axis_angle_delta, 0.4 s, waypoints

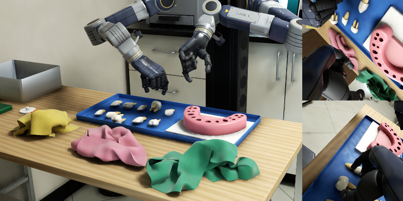R 421 -22 81, -20 -8 -98, -18 98 -4, 31, tips 15 15 125, 15 78 125, 6 44 75, -10 40 66, -22 39 60. L 462 174 177, 63 59 -50, -35 79 50, 31, tips 15 -15 124, 16 -78 125, 6 -43 75, -10 -40 66, -22 -39 60. Base. Camera 1629 818 560, -77 -55 -33, -57 82 -4

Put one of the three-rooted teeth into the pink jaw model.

right position: 0.2 0.1 -3.4; rotation: 0.92 0.38 0.07 0.8; gripper: 3.0; thumb: 0.0 0.0 0.0; index: 0.0 0.0 0.0; middle: 0.0 0.0 -0.1; ring: 0.0 0.0 0.0; little: 0.0 -0.1 0.0
left position: -1.4 -2.1 -0.3; rotation: 0.52 0.20 -0.83 6.8; gripper: 3.1; thumb: 0.0 0.0 0.0; index: 0.0 0.0 0.0; middle: 0.0 0.0 0.0; ring: 0.0 0.0 0.0; little: 0.1 0.0 0.0
base: 0.0 0.0 0.0
